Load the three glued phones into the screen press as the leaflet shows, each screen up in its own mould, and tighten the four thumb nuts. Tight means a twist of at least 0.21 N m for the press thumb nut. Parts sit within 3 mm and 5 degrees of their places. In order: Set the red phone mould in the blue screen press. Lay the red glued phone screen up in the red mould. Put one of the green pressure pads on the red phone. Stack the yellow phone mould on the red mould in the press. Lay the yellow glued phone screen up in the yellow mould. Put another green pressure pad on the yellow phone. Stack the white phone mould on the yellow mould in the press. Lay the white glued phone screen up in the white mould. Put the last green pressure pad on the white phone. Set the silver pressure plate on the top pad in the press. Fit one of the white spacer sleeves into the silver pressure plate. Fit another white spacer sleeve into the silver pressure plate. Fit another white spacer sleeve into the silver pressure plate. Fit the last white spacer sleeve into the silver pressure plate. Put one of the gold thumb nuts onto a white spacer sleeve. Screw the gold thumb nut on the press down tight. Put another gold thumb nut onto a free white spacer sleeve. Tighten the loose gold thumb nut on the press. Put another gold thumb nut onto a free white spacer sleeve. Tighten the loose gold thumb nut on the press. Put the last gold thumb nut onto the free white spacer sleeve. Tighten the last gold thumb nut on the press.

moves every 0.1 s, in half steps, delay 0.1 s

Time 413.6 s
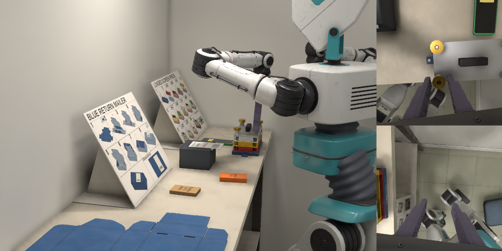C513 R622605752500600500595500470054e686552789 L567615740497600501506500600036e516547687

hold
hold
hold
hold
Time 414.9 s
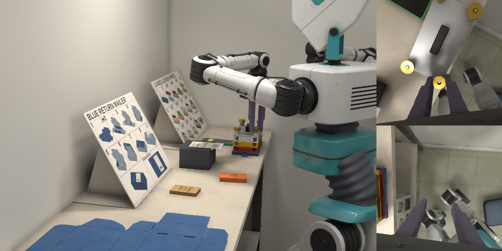C513 R622605752500600500595500470054e686552789 L567615740500600500597500525025e514552687

L499500503500620500500e499514503
L499500503500620500500
L499500503500620500500
L499500503500618500500e502508504
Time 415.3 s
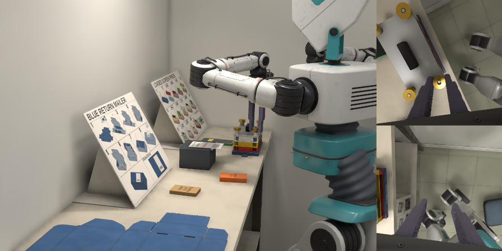C513 R622605752500600500595500470054e686552789 L567615740500600500581500441025e514555687

L499500503500618500500
L499500503500620500500
L499500503500620500500
L501500502500620500500e501504502
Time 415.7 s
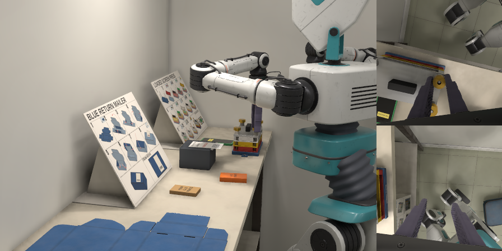C513 R622605752500600500595500470054e686552789 L567616740500600500505500400025e514558688

L501500502501620502500
L501500502500620500500
L499500503500618500500
L499500503500618500500
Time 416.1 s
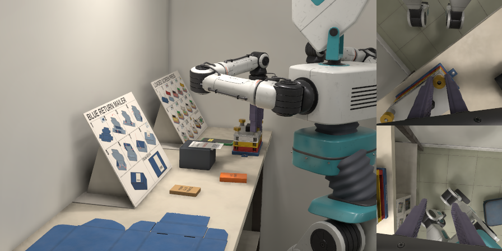C513 R622605752500600500595500470054e686552789 L567616740500600500426500433025e514560688

L499500503500620500500e501506502
L499500503500620500500
L499500503500618500500
L499500503500610500510
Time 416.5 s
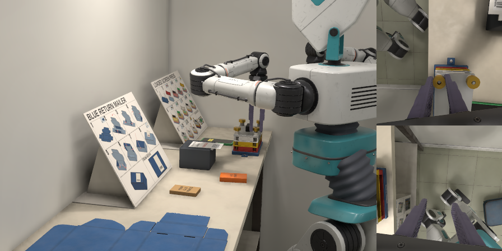C513 R622605752500600500595500470054e686552789 L567616740500600500401500516025e514562689

L499500503500570500500
hold
L500500500500504500500
hold
